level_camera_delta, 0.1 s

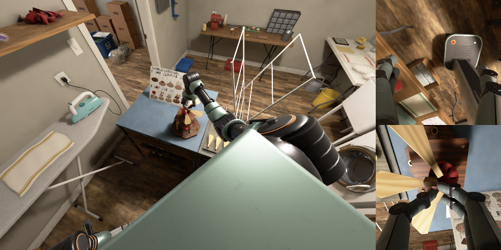R 2 635 598, -7 99 12, -93 -10 35, 1, tips 0 -10 146, 12 7 146, -12 9 147. L -309 673 -91, -4 100 -2, 81 4 59, 126, tips 0 75 145, 12 -74 147, -12 -74 147. Base. Camera 1684, 0 82 57, 100 0 0

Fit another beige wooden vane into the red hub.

R500505500500500500499t500506498i500499499m500490496 L500500500
